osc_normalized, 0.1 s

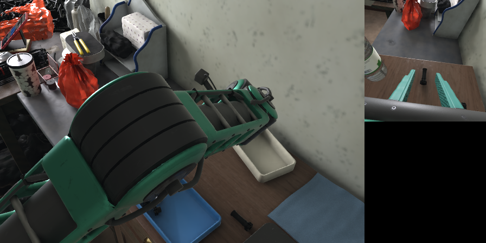R 576 517 68, -47 50 -73, 72 69 0, 54. Camera 636 -155 720, -7 71 -70, 99 10 0

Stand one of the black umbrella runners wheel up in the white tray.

[-0.030, 0.031, -0.080, 0.000, 0.000, 0.000, 0.41]
